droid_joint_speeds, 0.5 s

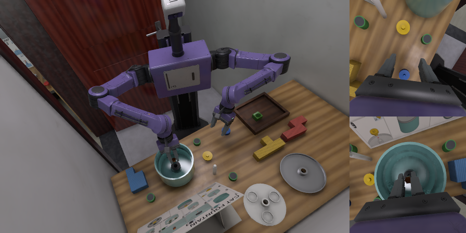R joints 116 41 69 105 67 78 29, 562 -124 120, 38 9 -92, 23 -97 0, 20. L joints 102 59 88 125 71 86 -15, 443 124 122, 19 -30 -93, -84 -55 0, 62. Torso joints 663. Base. Camera 976 -56 983, -61 -3 -79, 14 98 -14

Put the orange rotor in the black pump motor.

[-0.09, 0.00, -0.04, 0.01, -0.07, -0.10, 0.08, 0.88, 0.00, 0.00, 0.00, 0.00, 0.00, 0.00, 0.00, 0.34, 0.000, 0.000, 0.000, 0.000]
